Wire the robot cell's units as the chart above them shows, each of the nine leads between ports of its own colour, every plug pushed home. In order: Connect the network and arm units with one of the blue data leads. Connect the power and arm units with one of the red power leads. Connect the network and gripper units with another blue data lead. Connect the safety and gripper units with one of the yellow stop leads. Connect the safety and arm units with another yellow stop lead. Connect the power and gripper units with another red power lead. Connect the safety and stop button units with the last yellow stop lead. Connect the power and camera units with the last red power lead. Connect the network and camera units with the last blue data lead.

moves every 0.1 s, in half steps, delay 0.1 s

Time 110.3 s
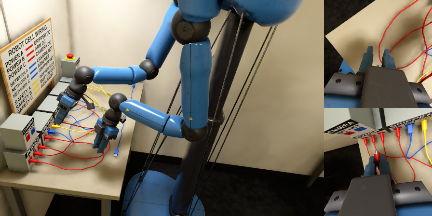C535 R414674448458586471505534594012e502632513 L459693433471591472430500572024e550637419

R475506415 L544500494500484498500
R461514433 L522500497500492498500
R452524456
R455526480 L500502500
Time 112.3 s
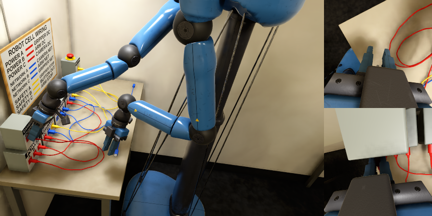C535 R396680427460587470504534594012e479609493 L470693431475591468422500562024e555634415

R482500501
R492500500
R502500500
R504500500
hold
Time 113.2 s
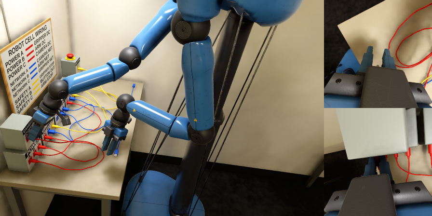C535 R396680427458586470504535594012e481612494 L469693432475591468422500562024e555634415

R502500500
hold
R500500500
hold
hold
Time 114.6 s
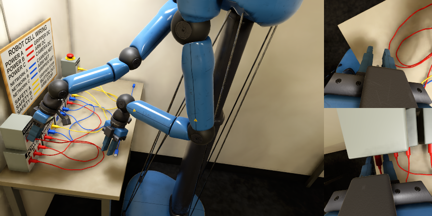C535 R397679427458586470504534594024e482613495 L469694432475591468421500562024e555635415

R568452509506520500500 L504500510500494500500
R577466531506524500500 L504500512500494500500
R571486563506524500500 L504502512500494500500
R555502588506524498500 L503502514500492500500
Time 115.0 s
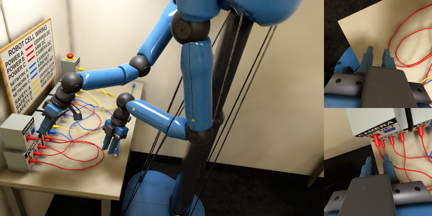C535 R410669430455586478515532594024e494623499 L469694434477591467419500559024e553635414

R540510599504524498500 L503502516500492500500
R532514605504522498500 L503502518500492500500
R532514605506522498500 L503502518500490500500
R534514603506522498500 L505502518500490500500
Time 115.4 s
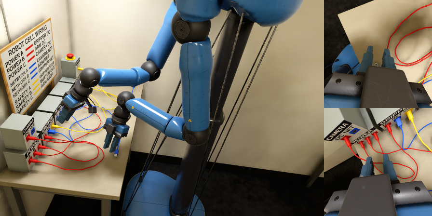C535 R420670451453587489532529590024e506632512 L470694437478591466416500554024e550636414

R536514603506522498500 L505504518500490500500
R534514605506522498500 L505504518500490500500
R534514603506522498500 L505502520500490500500
R534514605506522498500 L505502522502490500500
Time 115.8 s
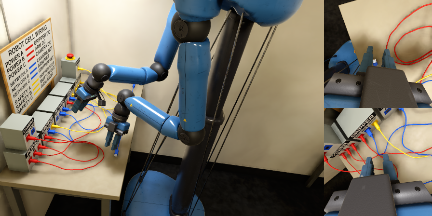C535 R428673474453588500546525585024e516638523 L471695441481591464412500547024e546637414

R532512605504522496500 L505504520502490500500
R534512603504524496500 L505504518500490500500
R534512601506524498500 L505502520500490500500
R534512601506522498500 L505502520500490500500
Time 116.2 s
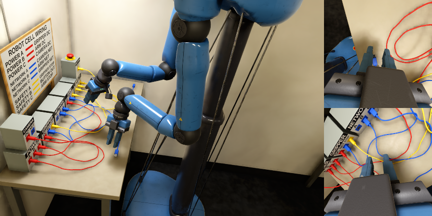C535 R436676497456589510561521576024e527640533 L472696446484591463408500540024e542638416

R536512603504522496500 L505504520500490500500
R536512603504522496500 L505504520500488500500
R534512601504522496500 L505504520500488500500
R534512601504522496500 L505504520500490500500
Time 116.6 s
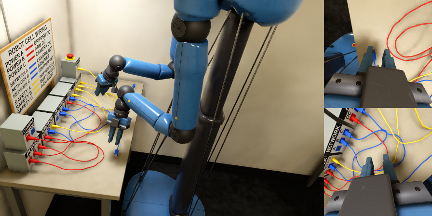C535 R444679520461590520574518565024e539639539 L473697450487591461405500532024e539638418

R536512601506520496500 L505504520500490500500
R536512601506520496500 L505506518500490498500
R536512601504522496500 L505506518502490498500
R536512601504522496500 L505506518502490500500
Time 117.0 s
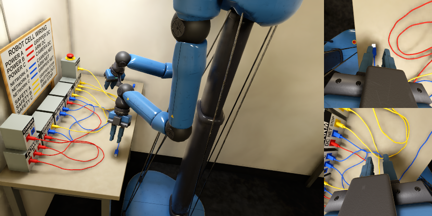C535 R452681543468591528584513553024e549638539 L474698454490591460403500524024e535639420

R534512601504522498500 L505508518500490500500
R534512601504522496500 L503510518500490500500
R534512603504522496500 L503512516500490500500
R534512603504522496500 L504514512500490500500
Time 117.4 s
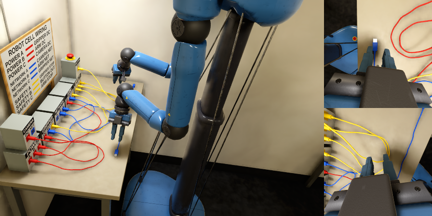C535 R460684565476591534592510538024e552637533 L475700459493591460401500516024e532639423

R536512601502522496500 L504514508500490500500
R538510599502522496500 L502514506500492500500
R544512596504520494500 L502514502502494500500
R548518592504520494500 L502512498502494500500
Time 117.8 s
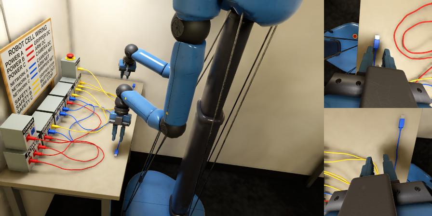C535 R468687587485591538597507522024e548638528 L476703461496591459400500509024e531640425

R553528586502520496500 L502510496500494500500
R545546572502520496500 L500510496500494500500
R528568557502520494500 L500510496500494500500
R513570537502516496500 L500508498500496500500
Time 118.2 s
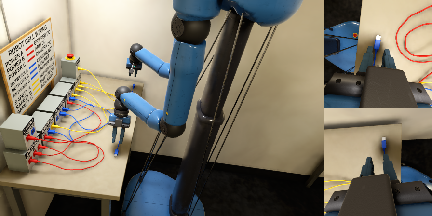C535 R479694606494591540600503507024e541639528 L476706460498592460400500504024e530640425

R503558520502512498500 L500506498500496500500
R500538508502508498500 L500504498
R500514502
R500500500500500500500
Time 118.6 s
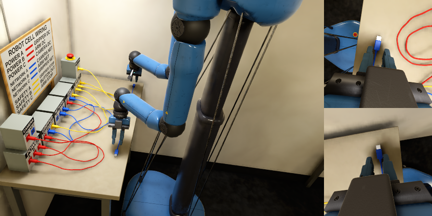C535 R481707611501591541600500497024e537640531 L476707460500592460400500501024e530640426

R500498500
hold
R500512504 L500510498
R500532506498502500500 L500528494500498500500
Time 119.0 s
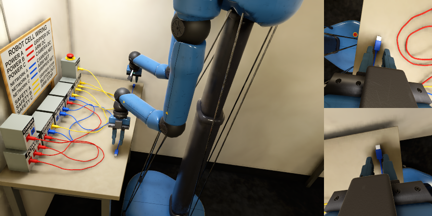C535 R481707611501591541600500497024e536640532 L476707459499592460400500501024e530640426

R500542508 L500540490
R502542508 L502540490
R502534506 L502534492
R500526506 L500526494
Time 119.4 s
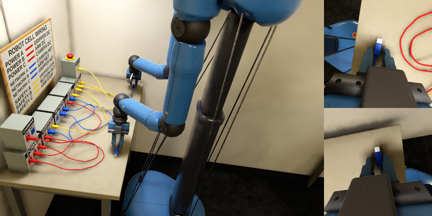C535 R481715613501592540600500496024e534640534 L476715458500591460400500500024e530640426

R502516504 L500514496500500502500
R502506500
L502502500
R502502500500500498476 L502502500500500500476
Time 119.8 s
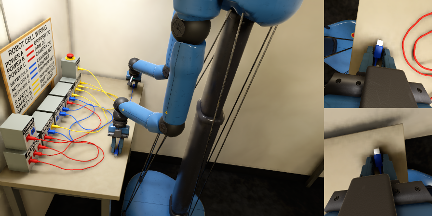C535 R481719614501591541600501497024e533640535 L476719457499591460400499500024e530640426

hold
hold
hold
L500502500
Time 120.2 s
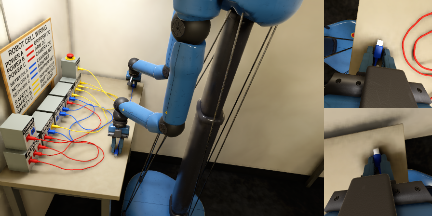C535 R481719614501591541600500497015e533640535 L476719457499591460400499500023e530640426

hold
R500502500
hold
hold
R484482497 L484484505
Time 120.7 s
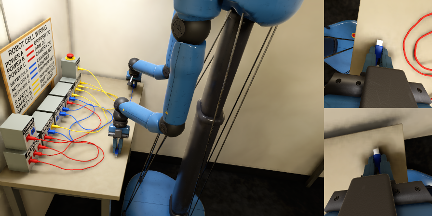C535 R481719614501591541600500497015e533640535 L477719457500591460400500500015e530640426

R466460491500496500500 L472466509500504500500
R447442486500484500500 L466458509498516500500
R435436477500474500500 L464456507498526500500
R423444467500470500500 L460456508500530500500
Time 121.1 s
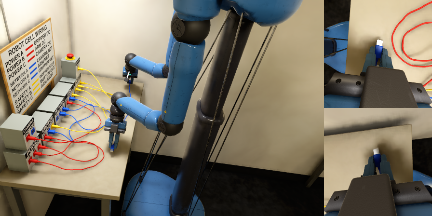C535 R473709611498591541600500505015e533640535 L470711459496591459400500509015e528640427

R414456459498470500500 L456458506500530500500
R410470452498470502500 L454460506500532500500
R408484448500468502500 L450464504500532500500
R408488446500468500500 L448466500498532500500
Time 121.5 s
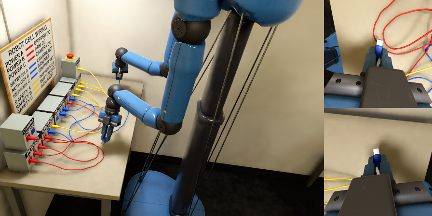C535 R453700601489591539596500528015e529640538 L461702460487592462405500533015e527640429

R412488441498468500500 L448468498498532502500
R423490431498468500500 L448472498500532502500
R435494419498468500500 L446472496500532500500
R450498408500470502500 L446474494500532500500
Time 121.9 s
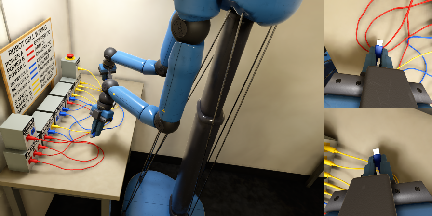C535 R435698587480592535586499551015e522639540 L449695460477591466416500555015e525640430

R462500399500470502500 L446474494500532500500
R474502397498468500500 L446474494500532502500
R480504397498468500500 L448472492500532502500
R482504395498470500500 L449472486500532500500
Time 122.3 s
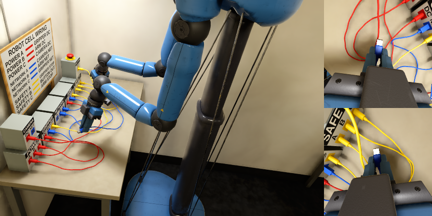C535 R427698565472591529572500570015e522639538 L436690458470591473433500574015e522640432

R482504395498468500500 L451472482500532500500
R482504395500468500500 L455474476500532500500
R482504395500470500500 L459474470500532500500
R482504395498470500500 L463472465500532502500
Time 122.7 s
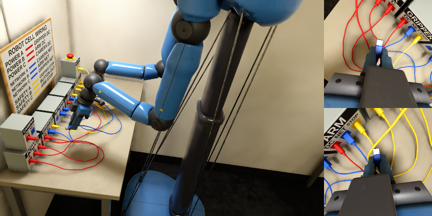C535 R423699541466591522553499585015e522639535 L426684453464592481453500588015e519639432

R482504395498468500500 L467474463498532502500
R482504395498468500500 L468476459498532500500
R482504395498468500500 L470478457500532500500
R478504395498468500500 L466484459500532500500
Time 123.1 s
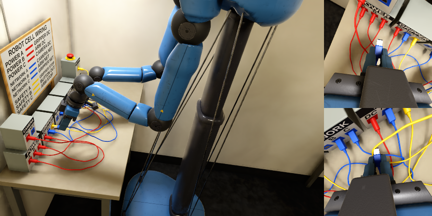C535 R419700517462591513531500595015e518639532 L418678445460591491477500597015e518639431

R474508399498470500500 L461490464498532500500
R463518413498472500500 L455500472498528500500
R451528434500474500500 L453510480500524500500
R451528464500484500500 L458516492500514500500
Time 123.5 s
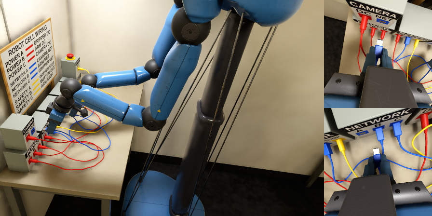C535 R411703496460591504509500600015e509636526 L409677437459591500500500600015e512638430

R458524492498494500500 L464518499
R476514503 L482510503
L496502502
hold
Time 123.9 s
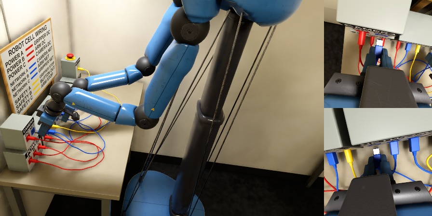C535 R404708494460592501504500600015e499632522 L402680437459591501503500600015e506637430

hold
hold
hold
R498500500 L500500500
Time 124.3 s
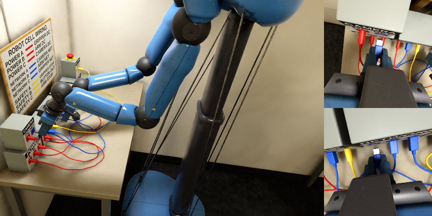C535 R404708494460591501504500600015e499632522 L403680437459591501503500600015e506637430

R498500500
hold
hold
R498498498 L496500500
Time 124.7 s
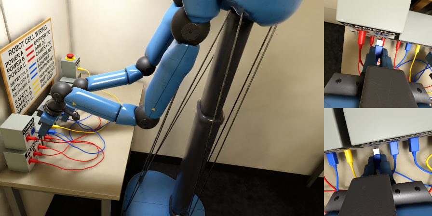C535 R404708494460592501504500600015e499632522 L403680437459591501503500600015e506637430

R494498496 L490502500
R490500498 L484502503
R486500501 L482500503
R480500501 L480498501
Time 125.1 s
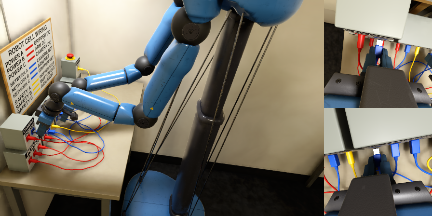C535 R402708493460592501504500600015e497632522 L400681437459591501503500600015e504637430

R478498501 L478498501
R474500503 L474500501
R470500501500500502500 L470500501
R470500501 L470500501
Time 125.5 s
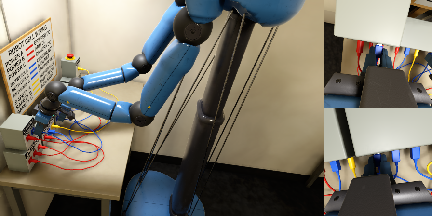C535 R400708493461592501504500600015e493629521 L398680437460592501503500600015e500635431

L474500501500502504500
hold
R482500501 L482500501
R492500500 L492500500
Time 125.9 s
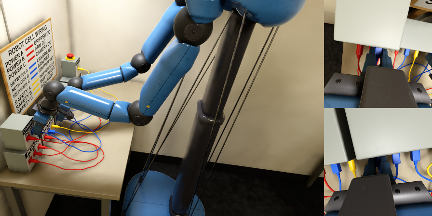C535 R399708493461592502504500600015e491628520 L397680437461592501504500600015e498635431

R502500500 L502500500
R504500500 L504500500
hold
hold
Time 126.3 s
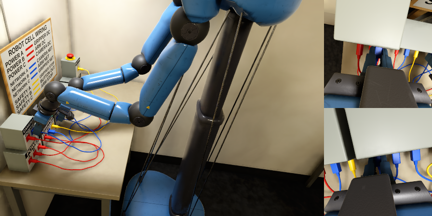C535 R399708493460591501504500600015e494630521 L397680437459591501504500600015e500636430

hold
hold
R504498502500500500510 L504500502500500500510
R504498500500500500508 L504500500500500500508
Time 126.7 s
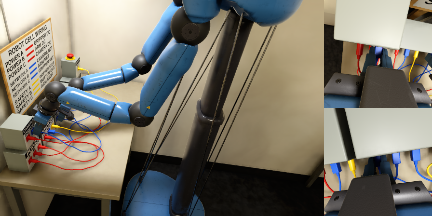C535 R399708493459591501504500600015e494630521 L397680437459591501504500600015e500636430

hold
hold
hold
R500500500 L500498500
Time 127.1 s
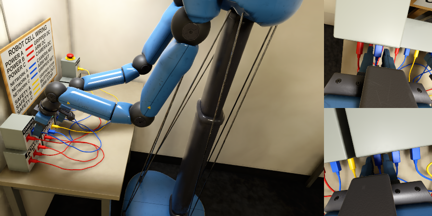C535 R399708493459591501504500600023e494630521 L398681437459591501504500600023e501636430

R502492500 L504488500
R510474500 L514470499
R526460499 L534458499
R544454498 L558456498
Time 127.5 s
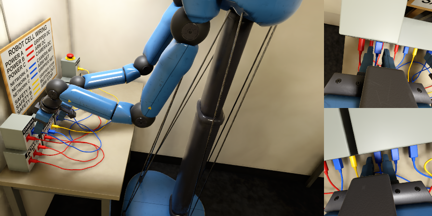C535 R400705493459591501504500600023e496631522 L399677437459591501504500600023e502636430

R560454498 L576458497
R570456497 L586464497
R568462497500500500522 L586470497500500500522
R562468498 L580474497
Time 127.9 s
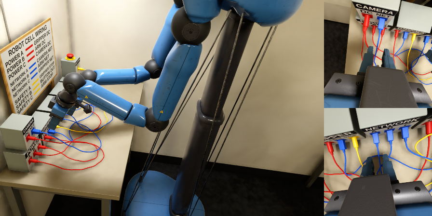C535 R414694493459591501504501600023e509636525 L417668436459591501504500600023e515639429

R552476498 L566480497
R540482498 L550486498
R526488501 L532492499
L514496499
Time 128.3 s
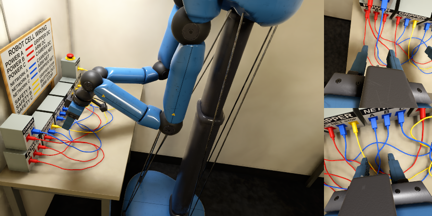C535 R425688492459591501504501600045e519639529 L430663436458591501504500600045e528640428

R502500500
hold
hold
hold
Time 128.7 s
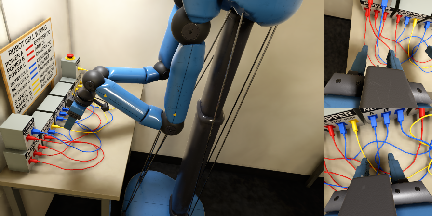C535 R425688492459591501504500600045e520639530 L431663436459591501504500600045e529640428

hold
hold
hold
hold
hold
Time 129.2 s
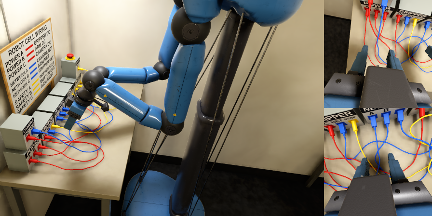C535 R426688492459591501504500600045e520639530 L431663436459591501504500600045e529640428

hold
hold
hold
hold
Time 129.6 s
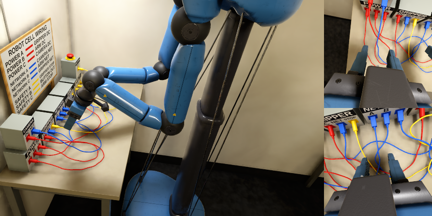C535 R425688492459591501504500600045e520639530 L431663436459591501504500600045e529640428

hold
hold
hold
hold
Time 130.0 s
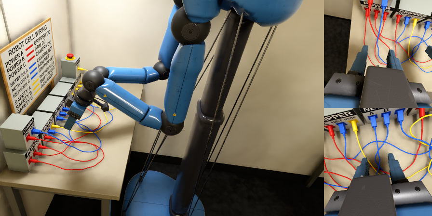C535 R425688492459591501504500600045e520639530 L431663436459591501504500600045e529640428

done
